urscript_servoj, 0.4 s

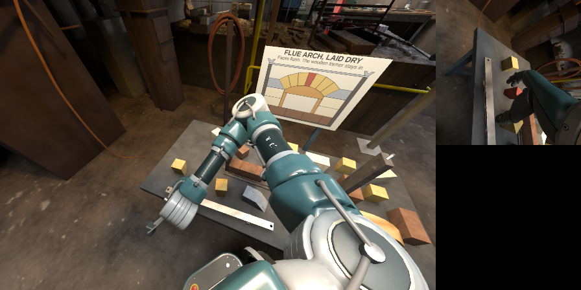R joints 84 25 -120 133 34 -100 105, 380 -55 120, 3 -33 -94, 100 8 0, 82, tips 15 -2 125, 24 95 126, 7 95 126, -10 40 66, -21 39 59. Torso joints 685. Base. Camera 122 -40 684, 58 -32 -75, -48 -88 0
servoj([1.4728, 0.4327, -2.0933, 2.3136, 0.5921, -1.7490, 1.8404])
rq_move(38)
set_thumb([0.015, -0.002, 0.125])
set_index([0.024, 0.095, 0.126])
set_middle([0.007, 0.095, 0.126])
set_ring([-0.010, 0.040, 0.066])
set_little([-0.021, 0.039, 0.059])
set_torso([0.685])
set_base([0.000, 0.000, 0.0000])

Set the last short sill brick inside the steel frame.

servoj([1.4732, 0.4341, -2.0938, 2.3130, 0.5916, -1.7471, 1.8394])
set_little([-0.021, 0.040, 0.058])
set_base([0.011, 0.003, -0.0867])
